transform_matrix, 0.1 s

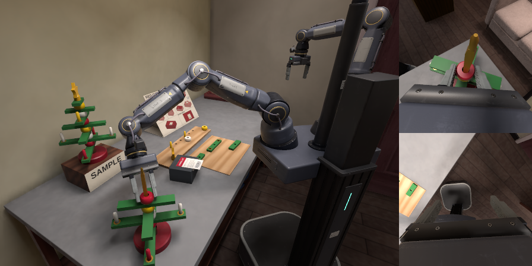R 407 -180 377, 0 0 -100, 0 -100 0, 110. L -135 745 192, -68 -10 -73, -14 99 0, 41. Base. Camera -653 719 656, 86 -24 -45, -28 -96 -1
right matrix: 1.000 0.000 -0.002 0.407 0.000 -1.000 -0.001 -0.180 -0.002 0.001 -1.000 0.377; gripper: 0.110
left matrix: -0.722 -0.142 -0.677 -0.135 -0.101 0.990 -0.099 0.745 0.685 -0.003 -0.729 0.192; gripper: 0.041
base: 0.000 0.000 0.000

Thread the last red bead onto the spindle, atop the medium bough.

right matrix: 1.000 -0.001 -0.002 0.407 -0.001 -1.000 0.000 -0.180 -0.002 0.000 -1.000 0.376
left matrix: -0.722 -0.141 -0.677 -0.134 -0.100 0.990 -0.100 0.746 0.685 -0.005 -0.729 0.190; gripper: 0.053
